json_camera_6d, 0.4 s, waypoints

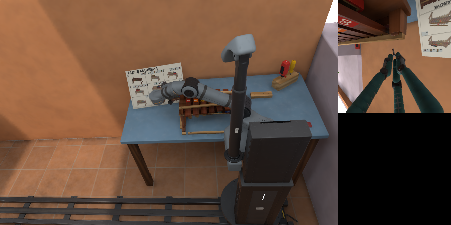R 112 -197 1625, 63 -37 69, -61 31 73, 11. Base. Camera 1329, -15 -67 -73
{"arm": {"position": [0.112, -0.197, 1.625], "rotation": [0.480, 0.877, 0.032, -0.614, 0.309, 0.727], "gripper": 0.011}, "base": [0.000, 0.000, 0.000]}

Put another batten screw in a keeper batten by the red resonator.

{"arm": {"position": [0.075, -0.164, 1.602], "rotation": [0.512, 0.781, 0.357, -0.652, 0.083, 0.753], "gripper": 0.008}, "base": [0.000, 0.000, 0.000]}
